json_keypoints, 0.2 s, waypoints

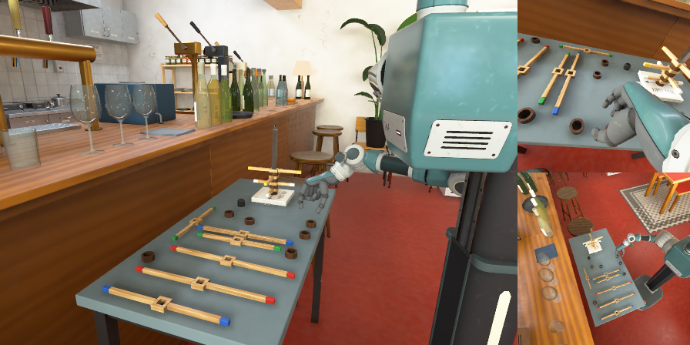R 223 -399 815, 22 36 -91, 89 -46 3, 27, tips 15 18 124, 15 76 125, 7 43 74, -10 40 66, -21 39 59. Base. Camera 264 592 1215, 13 -95 -28, -99 -13 1
{"arm": {"points": [197.0, -441.8, 923.6, 202.2, -387.9, 813.9, 243.8, -409.8, 815.3], "thumb": [15.2, 17.9, 124.1], "index": [15.2, 76.5, 125.0], "middle": [6.6, 43.2, 74.0], "ring": [-10.1, 40.3, 65.7], "little": [-21.4, 38.6, 59.3]}, "base": [0.0, 0.0, 0.000]}

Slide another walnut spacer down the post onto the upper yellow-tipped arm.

{"arm": {"points": [195.0, -415.9, 899.4, 200.7, -361.6, 790.0, 242.3, -384.1, 791.2], "thumb": [15.3, 17.5, 124.2], "index": [15.3, 76.7, 125.0], "middle": [6.6, 43.5, 73.6], "ring": [-10.3, 41.5, 64.5], "little": [-20.6, 38.8, 58.8]}, "base": [-0.9, -0.4, 0.000]}
